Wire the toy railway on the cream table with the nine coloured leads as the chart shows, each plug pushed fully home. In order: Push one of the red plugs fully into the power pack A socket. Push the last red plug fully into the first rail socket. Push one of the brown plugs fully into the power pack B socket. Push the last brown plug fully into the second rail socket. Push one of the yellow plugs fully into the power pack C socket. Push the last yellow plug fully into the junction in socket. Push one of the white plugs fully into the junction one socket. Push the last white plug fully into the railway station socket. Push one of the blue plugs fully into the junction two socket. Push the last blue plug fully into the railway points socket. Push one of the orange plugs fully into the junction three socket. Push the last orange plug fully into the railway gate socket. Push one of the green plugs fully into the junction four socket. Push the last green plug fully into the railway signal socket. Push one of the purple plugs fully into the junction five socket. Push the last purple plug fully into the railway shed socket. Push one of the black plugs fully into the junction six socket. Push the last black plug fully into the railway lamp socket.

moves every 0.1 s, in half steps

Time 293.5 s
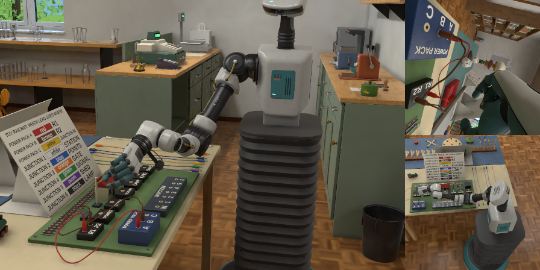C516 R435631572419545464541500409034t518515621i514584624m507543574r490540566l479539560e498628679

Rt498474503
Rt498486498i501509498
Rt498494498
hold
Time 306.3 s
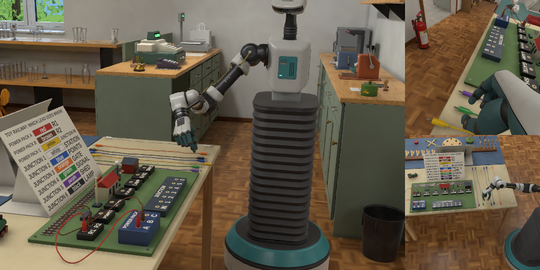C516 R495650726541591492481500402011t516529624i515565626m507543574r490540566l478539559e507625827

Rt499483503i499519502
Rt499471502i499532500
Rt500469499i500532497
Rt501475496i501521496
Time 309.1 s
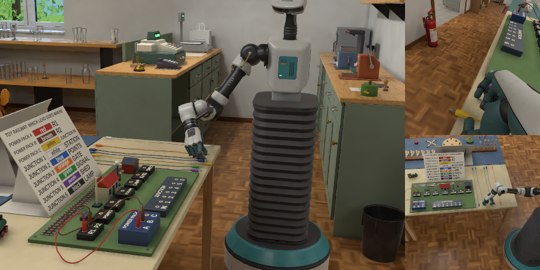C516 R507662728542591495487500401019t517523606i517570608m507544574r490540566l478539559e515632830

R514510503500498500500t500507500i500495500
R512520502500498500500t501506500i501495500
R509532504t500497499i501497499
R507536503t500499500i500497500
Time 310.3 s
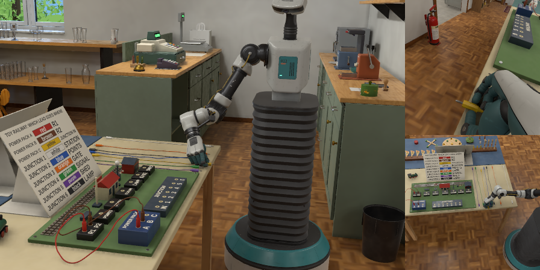C516 R509671729542590495488500401005t518531605i518559606m507544570r490540562l479539556e519634830

R502496501m500500497r500500497l500500498
Rt499503500i500497500m500500497r500500497l500500498
Rt500503500m500500497r500500497l500500498
Rt500503499i500497500m500500497l500501498
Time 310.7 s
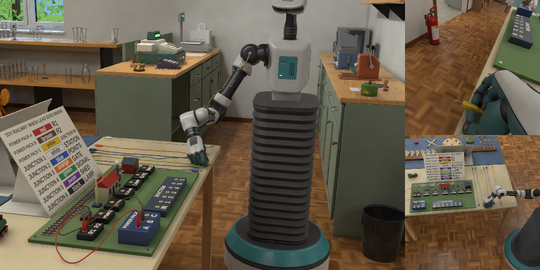C516 R509671729542590495488500401002t518534605i519557606m507544566r491540559l479539553e519634830

Rt500504499i500497499m500500497r500501498l500501498
Rt500502500i500497500m500501498
Rt500501500i500498500m500501500r499502500l500501500
Rm500500502l500501501
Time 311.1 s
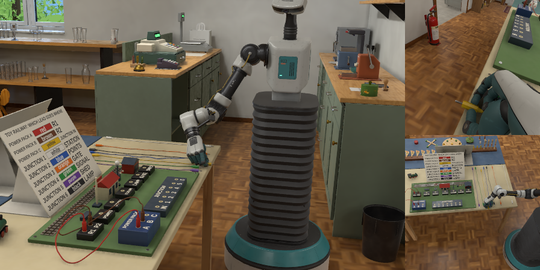C516 R509671729542590495488500401002t518534606i519557607m507544564r490541558l479541552e519634830

R502490501t500503499i501497499m500500503r499501502l500500502
R502466501t500507497i501493497r500500501
R497438501497496501500i501493496m500500499r500501499l500500499
R490410505494490504500t501508496i502493496m500500498r500501498
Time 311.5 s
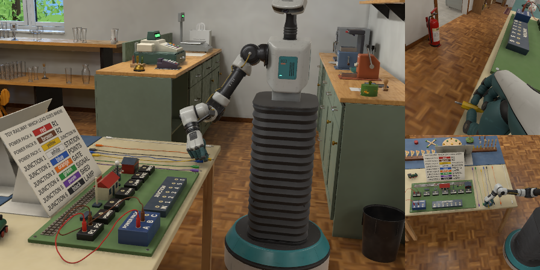C516 R509664729542591495490499401000t518535606i519556607m507544566r490542558l478541553e517633830

R480396507489484506500t501508497m500500497r500501498
R471388508484478509500i502492496m500501498r500501498l500501499
R467388509481474510500t501510495i501490494
R464386510479472511500t501512494i500488493
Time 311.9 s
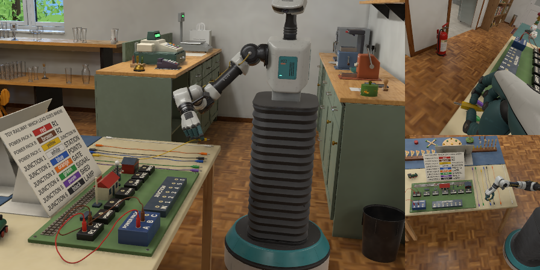C516 R503645730538592491504489401001t518535606i521556608m507545563r490543556l478542552e503622833

R464386510479472511500i500488493m500500499
R463386512479470511500l501500499
R466388510479470511500t504514492i498488492
R466388510479472511500t504512493i500489493
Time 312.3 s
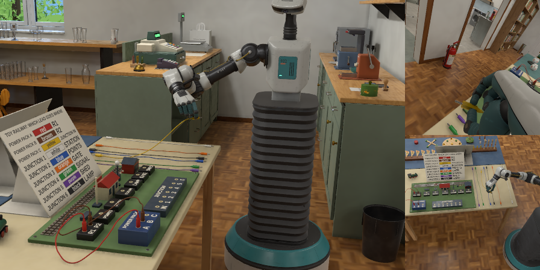C516 R494620732532593483528474408000t517535606i519556608m507545562r490543556l478542551e490606835

R464386510479472511500t503508496i501492495r500500499
R463388512480472512500
R464390510480472512500
R466388510481472510500t500507497
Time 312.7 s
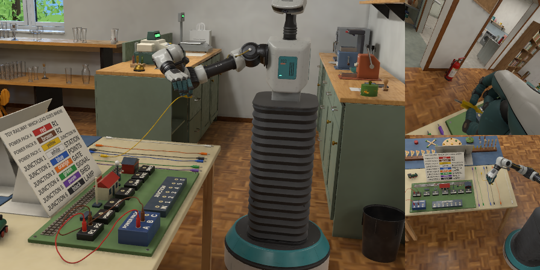C516 R486597733528593476548465419000t519535606i520556608m507545562r490543555l478542550e485594832

R470388510481474510500
R477388510484480509500
R487394510490486505500t501509495i500491494
R498398510497492503500t502508496i500493495
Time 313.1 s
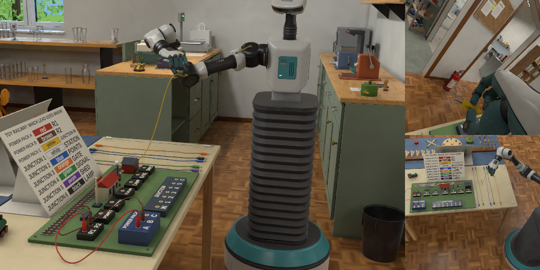C516 R481575735527592470559460430000t518535606i519556608m507545562r490543555l478542550e485587821

R506408511
R513420511t501507497
R516430513
R519438512
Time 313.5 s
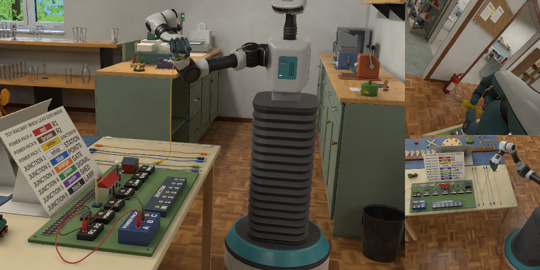C516 R483560737527592471560461430000t519535606i520556608m507545562r490543555l478542550e486581813

R522446511
R525458507
R528466504
R529472503
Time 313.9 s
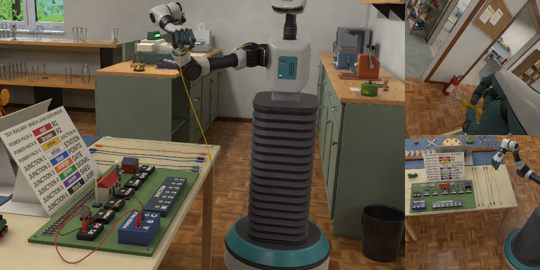C516 R488552738527592471560461430000t518535606i520556608m507545562r490543555l478542550e487578810

R532474501
R532474501
R531472503
R531472503
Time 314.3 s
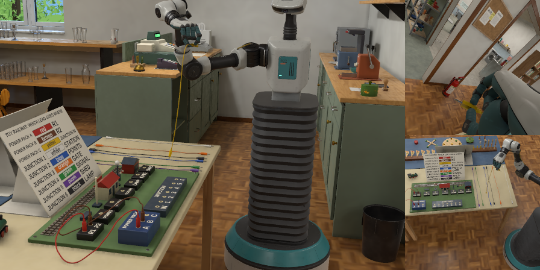C516 R494548738527592471560461430000t518535606i520556608m507545562r490543555l478542550e488577807

R531472503
R532472501
R531474503
R532474501
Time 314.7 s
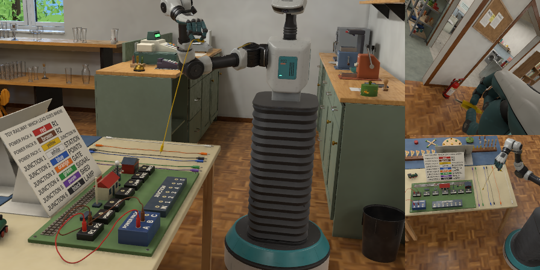C516 R499543738527592471560461430000t518535606i520556608m507545562r490543555l478542550e490575803

R529472503
R529472503
R526478504
R516486502
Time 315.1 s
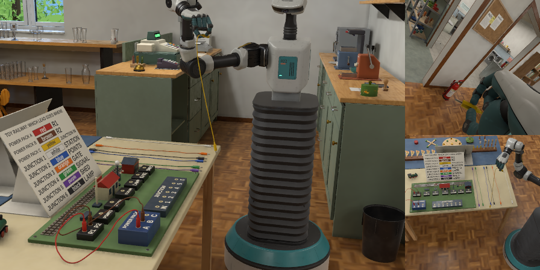C516 R504539738527592471560461430000t518535606i520556608m507545562r490543555l478542550e492574800

hold
hold
hold
hold
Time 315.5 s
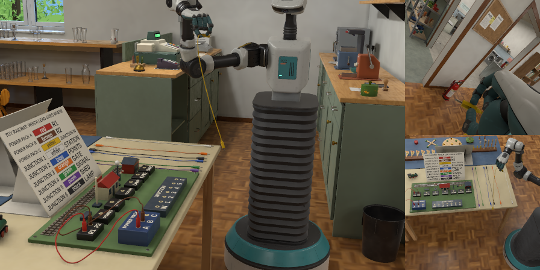C516 R504539738527592471560461430000t518535606i520556608m507545562r490543555l478542550e492574799

hold
hold
hold
hold
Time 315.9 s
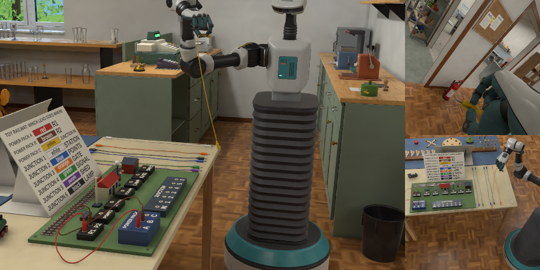C516 R504539738527592471560461430000t518535606i520556608m507545562r490543555l478542550e492574799

hold
hold
hold
hold
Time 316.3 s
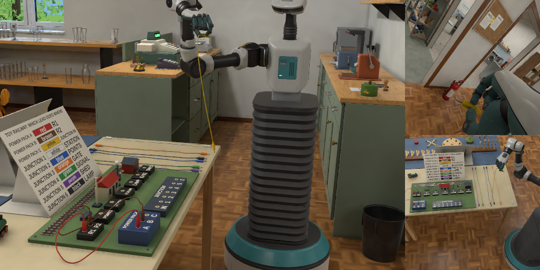C516 R504539738527592471560461430000t518535606i520556608m507545562r490543555l478542550e492574799

hold
hold
hold
hold
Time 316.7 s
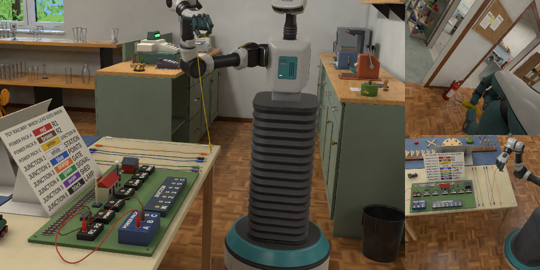C516 R504539738527592471560461430000t518535606i520556608m507545562r490543555l478542550e492574799

hold
hold
Rt502507498i501492495
hold
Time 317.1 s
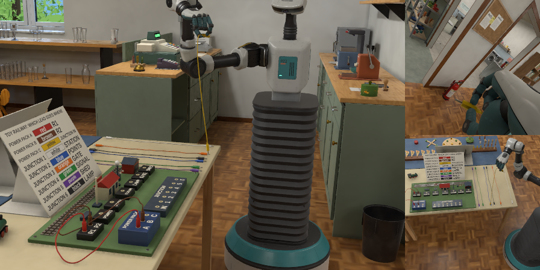C516 R504539738527592471560461430000t519535606i520556608m507545562r490543555l478542550e492574799

hold
hold
hold
hold
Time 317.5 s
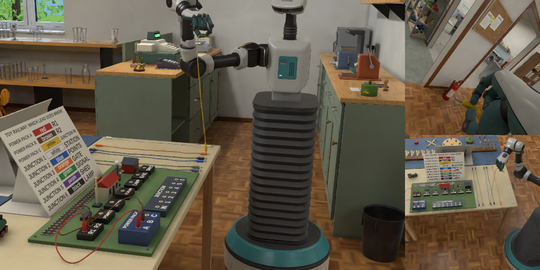C516 R504539738527592471560461430000t519535607i520556608m507545562r490543555l478542550e492574799

hold
hold
hold
hold
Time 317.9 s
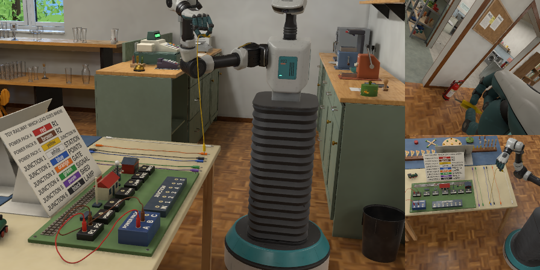C516 R504539738527592471560461430000t519535607i520556608m507545562r490543555l478542550e492574799

hold
hold
hold
hold
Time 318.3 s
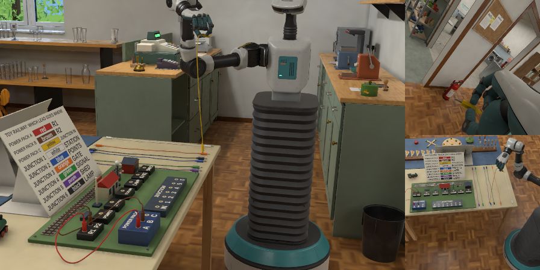C516 R504539738527592471560461430000t519535607i520556608m507545562r490543555l478542550e492574799

hold
hold
hold
hold
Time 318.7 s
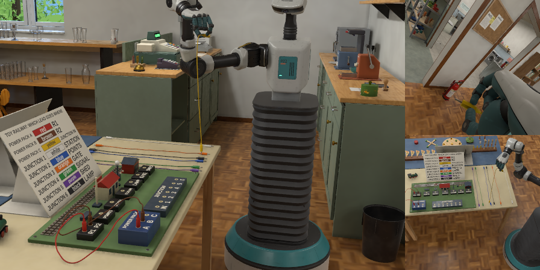C516 R504539738527592471560461430000t519535607i520556608m507545562r490543555l478542550e492574799

hold
hold
hold
hold
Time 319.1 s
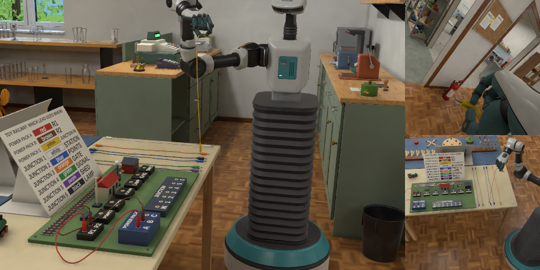C516 R504539738527592471560461430000t519535607i520556608m507545562r490543555l478542550e492574799

hold
hold
hold
hold
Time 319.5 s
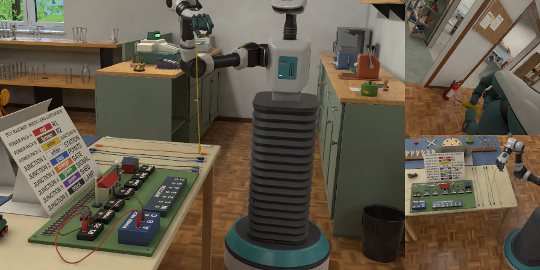C516 R504539738527592471560461430000t519535607i520556608m507545562r490543555l478542550e492574799

hold
hold
hold
hold
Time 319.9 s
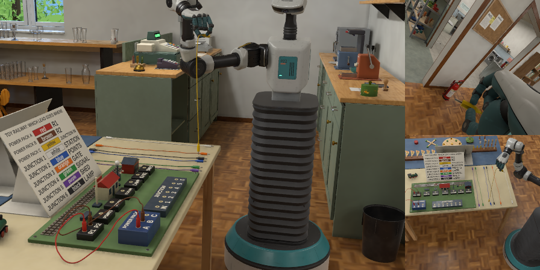C516 R504539738527592471560461430000t519535607i520556608m507545562r490543555l478542550e492574799

hold
hold
hold
hold
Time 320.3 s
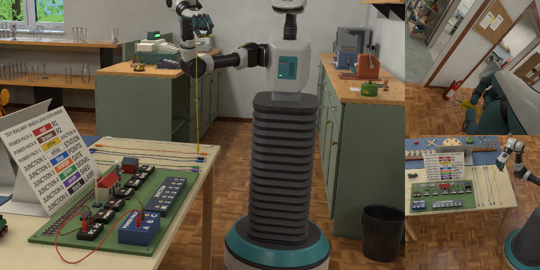C516 R504539738527592471560461430000t519535607i520556608m507545562r490543555l478542550e492574799

hold
hold
hold
hold
